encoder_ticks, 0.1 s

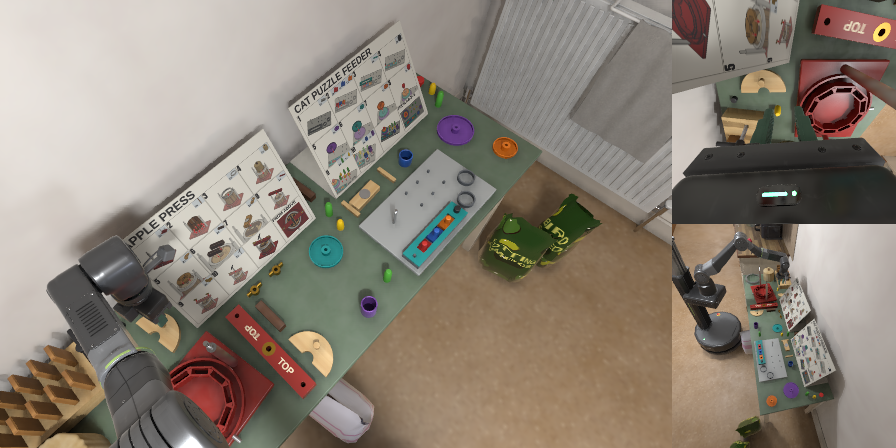R joints -22 60 43 8 78 74, 699 228 185, -9 12 -99, -81 -59 0, 30. Torso joints 434. Base. Camera 317 -50 1068, 43 -16 -89, -40 -92 -3
1794,2734,2543,2144,2941,2891,30,434,0,0,2048

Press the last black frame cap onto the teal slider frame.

1794,2733,2543,2144,2941,2891,30,434,9,49,2048
